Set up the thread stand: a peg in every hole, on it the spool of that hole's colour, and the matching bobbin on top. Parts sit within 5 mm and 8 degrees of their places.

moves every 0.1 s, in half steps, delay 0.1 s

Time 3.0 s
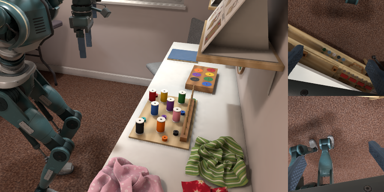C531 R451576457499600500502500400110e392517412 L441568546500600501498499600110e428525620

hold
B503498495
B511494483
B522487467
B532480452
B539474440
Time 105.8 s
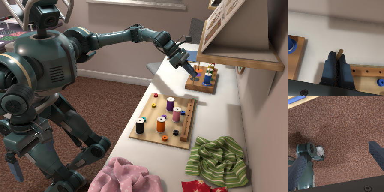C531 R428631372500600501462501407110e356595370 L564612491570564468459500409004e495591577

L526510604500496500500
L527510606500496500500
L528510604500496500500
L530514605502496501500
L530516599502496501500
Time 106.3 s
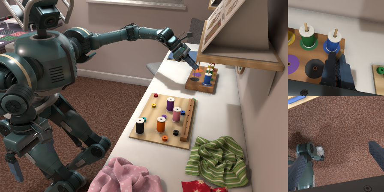C531 R428631372500600501462501407110e356595370 L571615519571564471462499407004e486595594

L531514589500496500500
L529514565
L523514537500498500500e494496506
L514508515e500492500
Le500498500
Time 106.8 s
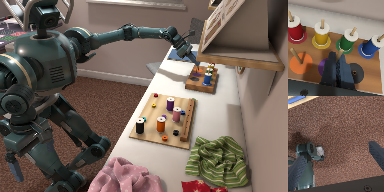C531 R428631372500600501462501407110e356595370 L578619538571564473465499406004e481597601

hold
hold
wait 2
L501502498
L501506498
L500510500
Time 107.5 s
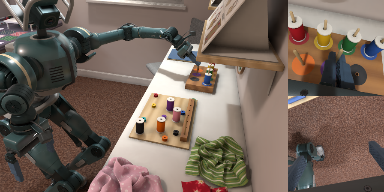C531 R428631372500600501462501407110e356595370 L579619539572564473465500406004e481596601

L500514500
L500520500
L500524500
L500524500
L500518500
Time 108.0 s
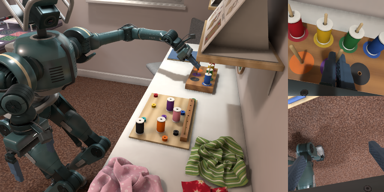C531 R428631372500600501462501407110e356595370 L579624539572564473465500406004e481598601

L500510500
hold
hold
hold
hold
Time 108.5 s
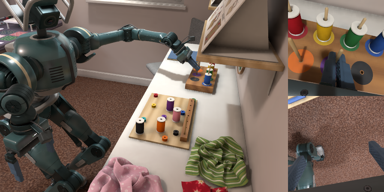C531 R428631372500600501462501407110e356595370 L579626539572564473465500406004e481598601

L500502500500500500513
hold
hold
L500498500
hold
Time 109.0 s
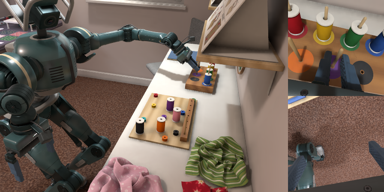C531 R428631372500600501462501407110e356595370 L579626539572564473465500406017e481598601

hold
hold
hold
hold
hold
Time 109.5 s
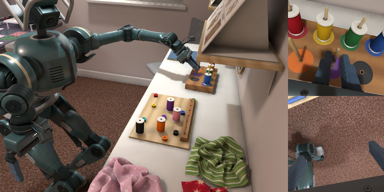C531 R428631372500600501462501407110e356595370 L579626539572564473465500406017e481598601

hold
L490488503
L481474506
L467456510
L458448507
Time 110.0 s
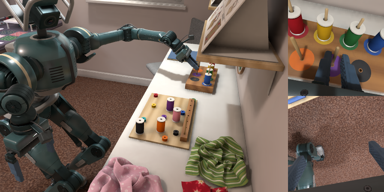C531 R428631372500600501462501407110e356595370 L577624539572564473465500406017e480598602

L453452482499504502500
L453458452500506500507
L456474424500506500500
L459484404500508500500
L464496395500510500500e535486459
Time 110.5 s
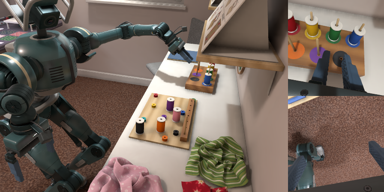C531 R428631372500600501462501407110e356595370 L565612531571564471462500407024e478595604

L468502394500510500500
L471502393500508500500
L473506394499508502500
L473506392499510502500
L473506394500510500500e536492432
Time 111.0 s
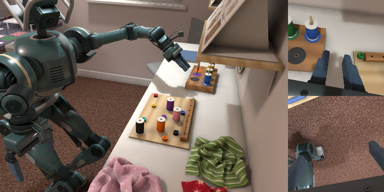C531 R428631372499600501462501407110e356595370 L557612503568564465455500411024e489593590

L471506393500510500500e533490427
L471504393500508500500e531492422
L470506395500508500500e526492418
L471506393500510500500
L470504395500510500500
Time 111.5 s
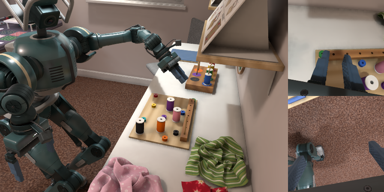C531 R428632372499600501462501407110e356595370 L549614475565565460448500415024e497591570

L469506392498508499500
L470508395498508499500
L469506397500510500500
L469504397501510498500e495492408
L472508396501508498500
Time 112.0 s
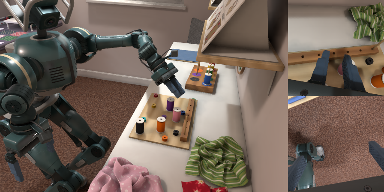C531 R428631372499600501462501407110e356595370 L541616447561565455441500419024e500591547

L476510395498508499500
L481512405500508500500
L491512427500506500500
L498512455
L502508482498502499500
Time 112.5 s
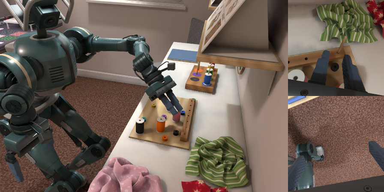C531 R428632372500600501462501407110e356595370 L535618422558565451436500424024e496591524

hold
hold
hold
L511510491
L523522482
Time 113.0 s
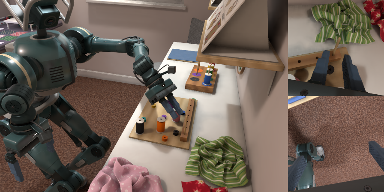C531 R428631372500600501462501407110e356595370 L535619419558564450435500424024e495592522

L529530478
L527530477500500500493
L521524482
L515516488
L508510494
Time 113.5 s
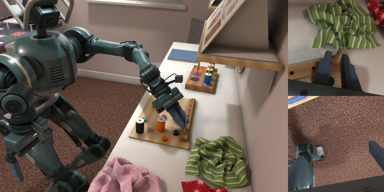C531 R428631372500600501462501407110e356595370 L541626414558564450435500424017e492596515

L505504497
L503500499
hold
hold
L498500499500500500483
hold
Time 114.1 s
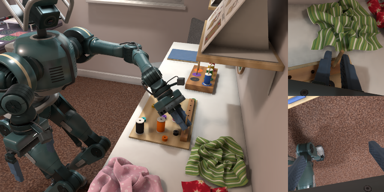C531 R428631372500600501462501407110e356595370 L543627413558564450435500424017e492597514

hold
hold
hold
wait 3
L500488500
L500476500
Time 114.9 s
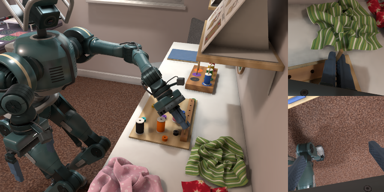C531 R428631372500600501462501407110e356595370 L543627413558564450435500424004e492597514

L502466501
L503464505
L507462523500498500500
L512468551500496500500
L520478579500496500500
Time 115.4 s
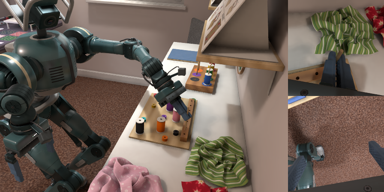C531 R428631372500600501462501407110e356595370 L543618417559564451436500424004e492593515

L524488597500496500500
L527496606500494500500
L526500610500492500500
L527502608e513500599
L527502608501494503500e505498597
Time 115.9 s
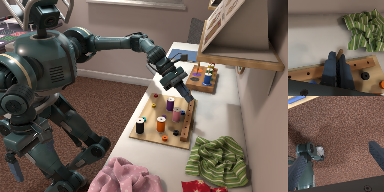C531 R428631372500600501462501407110e356595370 L550616443561564453440500420004e499592539

L527502606501494503500e500498589
L527502606500494500500
L527500606500494500500
L529500609500492500500
L527502606
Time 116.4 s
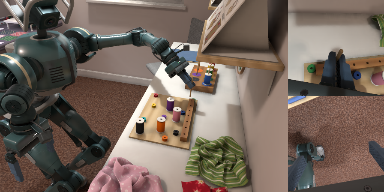C531 R428631372500600501462501407110e356595370 L557616471563564457444500417004e499592564

L527502606500494500500
L529500607500494500500
L529500607500494500500e471504568
L529504607502494501500e467502565
L530506605502492501500e468502557
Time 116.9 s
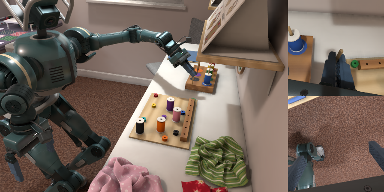C531 R428631372500600501462501407110e356595370 L565616500566564460449499414004e492595584

L531508603500492500500e468506552
L531510595500494500500
L527512570
L522512541500498500500
L511508518
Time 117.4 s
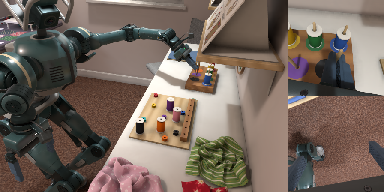C531 R428631372500600501462501407110e356595370 L573618522567564463452500412004e484596597

hold
L500500500
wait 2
L500504500
L500508500
L500512500
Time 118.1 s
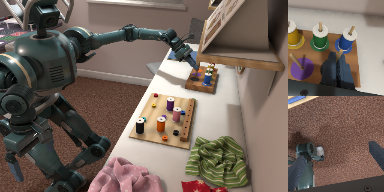C531 R428631372500600501462501407110e356595370 L574619524568564464453500412004e484597597

L500514500
L500520500
L500524500
L500524500
L500518500
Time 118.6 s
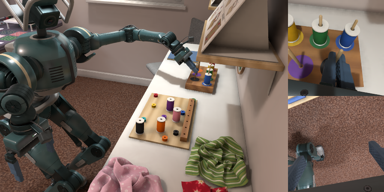C531 R428631372499600501462501407110e356595370 L574624524568564464453499412004e484598598

hold
L500504500
hold
hold
L500502500500500500513
hold
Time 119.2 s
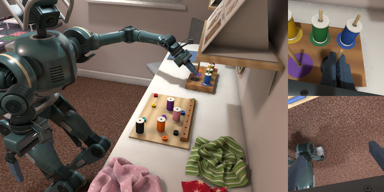C531 R428631372500600501462501407110e356595370 L574626524568564464453500412004e484599598

hold
hold
hold
hold
hold
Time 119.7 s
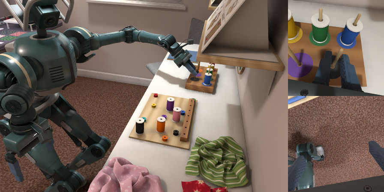C531 R428631372500600501462501407110e356595370 L573626524568564464453500412017e484599598

hold
hold
hold
hold
hold
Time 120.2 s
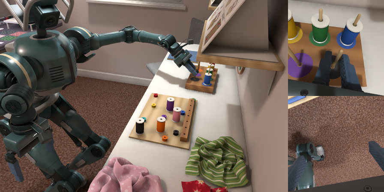C531 R428631372500600501462501407110e356595370 L574626524568564464453500412017e484599598

hold
L492488506
L482474511
L468456514
L457448509
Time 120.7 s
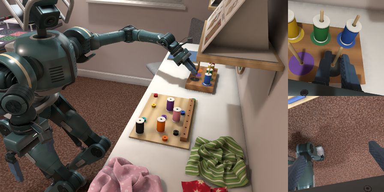C531 R428631372500600501462501407110e356595370 L572624525568564464453500412017e482599599

L449450489
L444462464501500503526
L441478436e515482482
L440486414
L445498406
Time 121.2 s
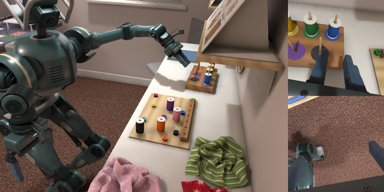C531 R428631372499600501462501407110e356595370 L558613519567564464453500412031e481595601

L450504405
L450506403
L450506403
L452508404500502500500e536490430
L452508404e534488425
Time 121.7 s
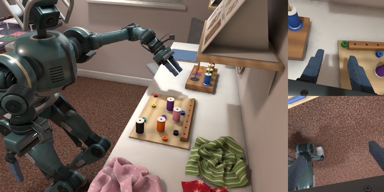C531 R428631372499600501462501407110e356595370 L544613494568565464453500412043e491593586

L452508404e531486415
L454508404
L453508402
L454508404
L452508404
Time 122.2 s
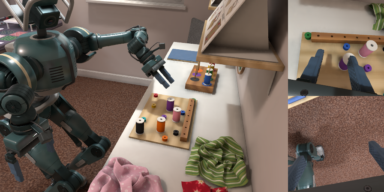C531 R428631372499600501462501407110e356595370 L532615469567564464453500412043e499590564

L453508402e502492399
L455510402e495494401
L457510403e488496399
L460514406e482500403
L466514413
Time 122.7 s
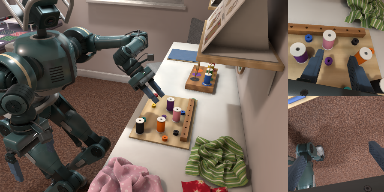C531 R428632372499600501462501407110e356595370 L519618443567565464453500412043e499589536

L478516433
L493514459
L500508481
hold
hold
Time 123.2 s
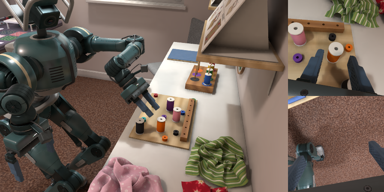C531 R428631372499600501462501407110e356595370 L515621428567565464453500412043e495590521

hold
L512512496
L522524491
L528532486
L528530486
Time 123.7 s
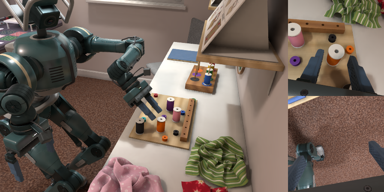C531 R428631372499600501462501407110e356595370 L518625426567565464453500412043e495592521

L523524489
L515516492
L508508496
L503504497
L503502499
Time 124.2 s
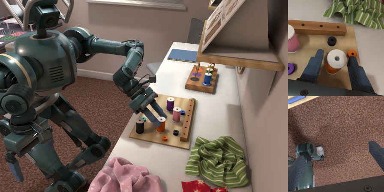C531 R428631372500600501462501407110e356595370 L522630424567565464453500412043e494595519

hold
hold
L500500500500500500484
hold
hold
hold
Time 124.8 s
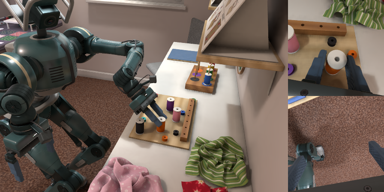C531 R428631372500600501462501407110e356595370 L522630424567565464453500412032e494595519

hold
L500500500500500500494
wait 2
L500484500
L503466505
L509446524
L519438544
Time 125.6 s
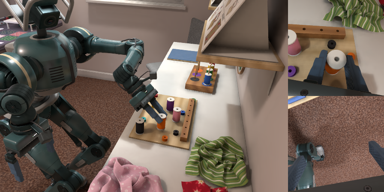C531 R428631372500600501462501407110e356595370 L522625425567565464452500412031e494594520

L528438567500498500500
L533448583500496500500
L538460593500496500500
L539468596
L541472598500496500500e507488591
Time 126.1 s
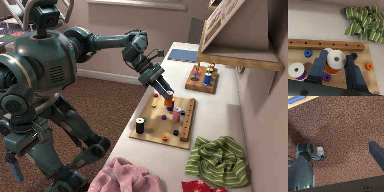C531 R428631372500600501462501407110e356595370 L531611445568564465454500411031e498588536

L541476598e502490589
L541480598500496500500e497498590
L541482598500496500500e492500586
L540482600500496500500
L541484598500496500500
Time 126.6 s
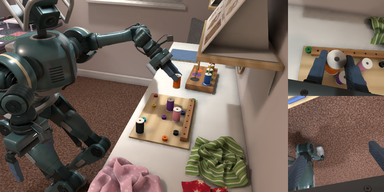C531 R428631372500600501462501407110e356595370 L541606471569564467457500410031e499586561

L543486599
L543488599502496501500
L543490599
L544490601500496500500
L543492599500496500500
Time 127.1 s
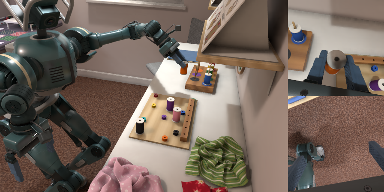C531 R428631372500600501462501407110e356595370 L553602497570564469459500409031e493589581

L543496599500496500500e469504555
L543498597500496500500e468506552
L544498599500496500500e470508545
L547500598500496500500e473506537
L550500595500496500500
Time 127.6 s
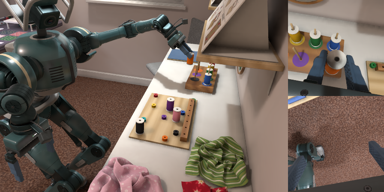C531 R428631372500600501462501407110e356595370 L565601523571564471463499407031e485591596

L557502589501496498500
L558504577
L551506549500498500500
L539506522500498500500
L520504505
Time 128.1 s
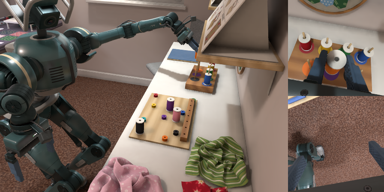C531 R428631372500600501462501407110e356595370 L579602542571564472465499406031e482593600

L506500500
hold
hold
L507500522
L513500542
L516500552
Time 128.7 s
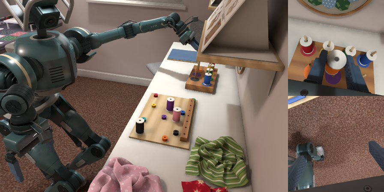C531 R428631372500600501462501407110e356595370 L581602543572564473465500406031e483593599

L515502543
L511504529
L507506517
L502506507
L499506502
